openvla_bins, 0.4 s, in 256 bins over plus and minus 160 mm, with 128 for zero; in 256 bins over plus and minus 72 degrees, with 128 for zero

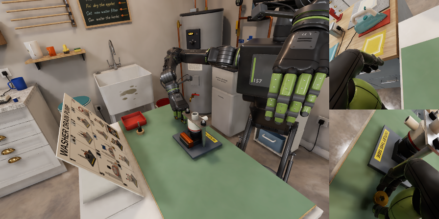R 93 50 824, 12 87 48, 34 41 -84, 19, tips 16 29 124, 23 63 125, 6 62 124, -10 43 56, -22 42 51. L 242 -15 357, 12 86 49, 64 -45 62, 96, tips 15 12 123, 21 -106 124, 4 -106 125, -13 -107 122, -28 -104 102. Base. Camera 496, -12 -86 -49

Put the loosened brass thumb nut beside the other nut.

128 129 129 128 128 128 9 126 125 129 129 130 129 128 130 129 128 128 128 128 128 128 128 128 128 128 128 128 255 128 128 128 128 128 128 128 128 128 128 128 128 128 128 128 128 128 128
